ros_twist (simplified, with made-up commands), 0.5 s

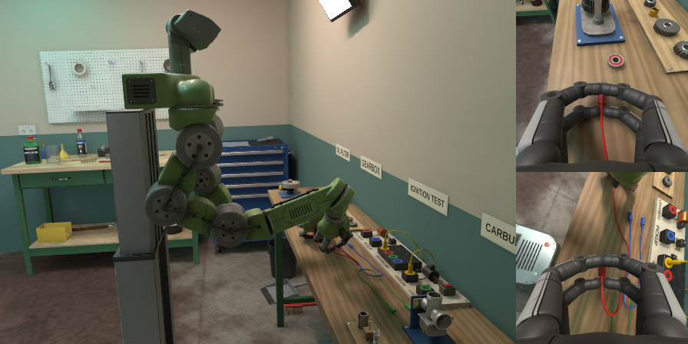R 471 -13 90, 10 59 -80, 92 26 30, 0, tips 18 -3 130, 18 5 131, -18 9 130, -18 -9 131. L 481 303 16, 12 76 -64, 99 -15 0, 0, tips 18 4 130, 18 -5 130, -18 -10 130, -18 9 130. Base. Camera 147 -1241 585, 8 98 -20, 100 -8 -3

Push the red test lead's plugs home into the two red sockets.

right_twist: {linear: {x: 0.001, y: -0.001, z: 0.091}, angular: {x: -0.10, y: -0.10, z: 0.12}}
right_gripper: {position: 0.001}
right_thumb: {thumb_x: 0.000, thumb_y: 0.000, thumb_z: 0.000}
right_index: {index_x: 0.000, index_y: 0.000, index_z: 0.000}
right_middle: {middle_x: 0.000, middle_y: 0.000, middle_z: 0.000}
right_ring: {ring_x: 0.000, ring_y: 0.000, ring_z: 0.000}
left_twist: {linear: {x: 0.000, y: 0.001, z: 0.124}, angular: {x: -0.19, y: -0.23, z: 0.26}}
left_gripper: {position: 0.000}
left_thumb: {thumb_x: 0.000, thumb_y: 0.000, thumb_z: 0.000}
left_index: {index_x: 0.000, index_y: 0.000, index_z: 0.000}
left_middle: {middle_x: 0.000, middle_y: 0.000, middle_z: 0.000}
left_ring: {ring_x: 0.000, ring_y: 0.000, ring_z: 0.000}
cmd_vel: {linear: {x: 0.000, y: 0.000}, angular: {z: 0.000}}
